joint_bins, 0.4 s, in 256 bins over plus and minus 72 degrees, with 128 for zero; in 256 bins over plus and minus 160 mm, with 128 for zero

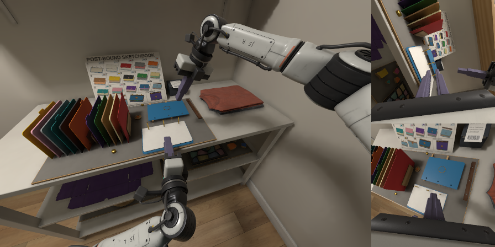R joints 102 15 -88 58 -74 76 -157, 625 -11 177, 20 40 -89, 37 -87 -31, 0. L joints 17 10 -69 119 -60 -89 145, 471 42 69, 98 15 -13, 15 -15 98, 16. Torso joints 281. Base. Camera 154 -6 438, 75 -5 -66, -7 -100 0

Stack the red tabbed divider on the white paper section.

128 128 128 128 128 128 128 0 137 166 141 149 171 153 116 32 128 128 128 128
